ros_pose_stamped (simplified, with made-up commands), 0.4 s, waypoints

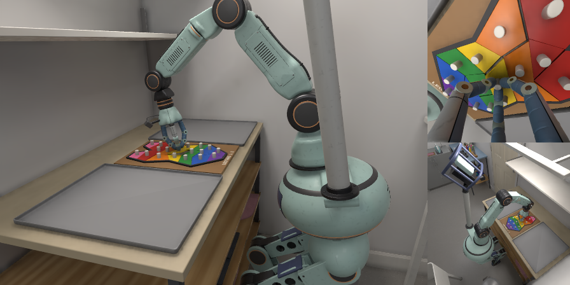R 422 -30 42, -23 1 -97, 45 -89 -11, 8, tips 0 -13 146, 9 5 146, -11 6 146. Base. Camera -13 917 404, 28 -90 -33, -96 -28 -4
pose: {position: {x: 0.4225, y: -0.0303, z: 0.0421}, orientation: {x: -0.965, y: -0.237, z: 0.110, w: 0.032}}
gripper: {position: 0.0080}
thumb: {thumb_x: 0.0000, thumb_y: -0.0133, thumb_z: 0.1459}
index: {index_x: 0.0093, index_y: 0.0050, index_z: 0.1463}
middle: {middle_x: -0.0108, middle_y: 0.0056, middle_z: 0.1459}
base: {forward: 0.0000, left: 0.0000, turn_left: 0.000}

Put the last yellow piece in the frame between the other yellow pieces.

pose: {position: {x: 0.4201, y: -0.0284, z: 0.0375}, orientation: {x: -0.970, y: -0.232, z: 0.072, w: -0.032}}
gripper: {position: 0.0000}
thumb: {thumb_x: 0.0000, thumb_y: -0.0034, thumb_z: 0.1414}
index: {index_x: -0.0017, index_y: -0.0030, index_z: 0.1393}
middle: {middle_x: -0.0009, middle_y: -0.0016, middle_z: 0.1399}
base: {forward: 0.0001, left: -0.0001, turn_left: 0.000}
